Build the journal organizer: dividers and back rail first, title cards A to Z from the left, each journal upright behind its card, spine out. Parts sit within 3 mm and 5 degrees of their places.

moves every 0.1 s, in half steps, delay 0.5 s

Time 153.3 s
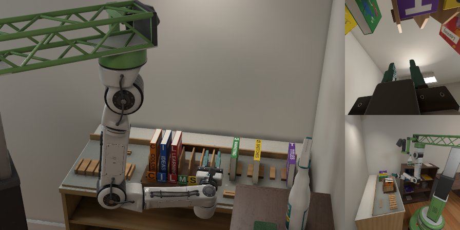C528 R546764661519469593402501520034e455757592

R523508566459502509500
R523508566459500509500
R523508564460500507500
R522508563460502507500
R522508561460502507500
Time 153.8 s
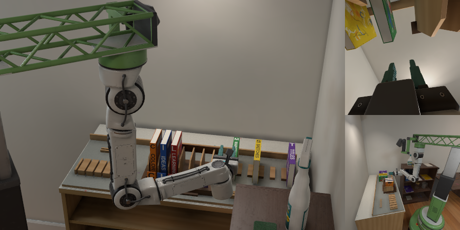C528 R557766674519502598402501519034e463757593

R522508561460500507500
R523510559458500507500
R523512559458502507500
R521516559460502507500
R516524554459500509500
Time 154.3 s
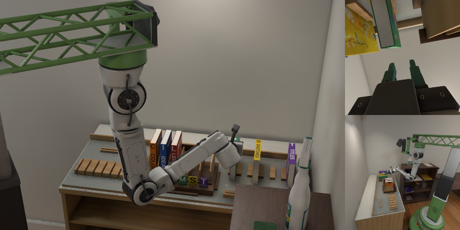C528 R563768691518537591402500519034e477756598

R512532544460500507500
R507542525465500507500
R502546505472500506500e531480524
R498540495479500504500e519488512
R499530493484502502500e511492509
